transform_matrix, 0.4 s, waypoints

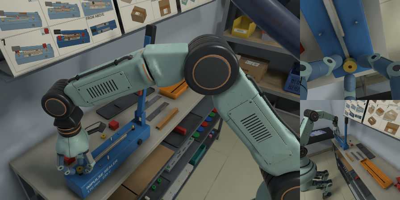R 477 255 933, 0 0 -100, -66 75 0, 26, tips 0 -21 147, 18 10 146, -18 10 147. Base. Camera 51 498 1489, 47 -68 -57, -82 -58 1
matrix: -0.747 -0.665 -0.001 0.477 -0.665 0.747 0.005 0.255 -0.002 0.004 -1.000 0.933; gripper: 0.026; thumb: 0.000 -0.021 0.147; index: 0.018 0.010 0.146; middle: -0.018 0.010 0.147
base: 0.000 0.000 0.000

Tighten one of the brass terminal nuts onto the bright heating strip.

matrix: 0.088 -0.996 -0.006 0.477 -0.996 -0.088 0.001 0.255 -0.002 0.005 -1.000 0.931; thumb: 0.000 -0.021 0.146; middle: -0.018 0.010 0.146
